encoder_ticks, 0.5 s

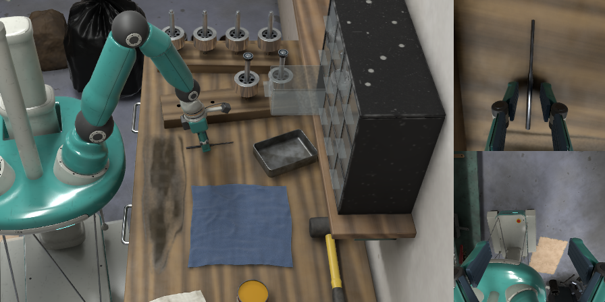R joints -12 28 69 -20 88 14, 523 -197 249, 0 0 -100, 0 -100 0, 96. L joints 95 -4 140 15 12 -21, 43 519 17, 1 21 -98, 100 -4 0, 30. Torso joints 483. Camera 1464 235 1540, -66 16 -73, 22 97 2
1906,2363,2832,1826,3050,2207,96,3126,2007,3644,2217,2182,1814,30,483

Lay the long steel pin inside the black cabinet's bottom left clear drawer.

1906,2363,2832,1825,3050,2207,96,3125,2007,3645,2211,2181,1820,20,483
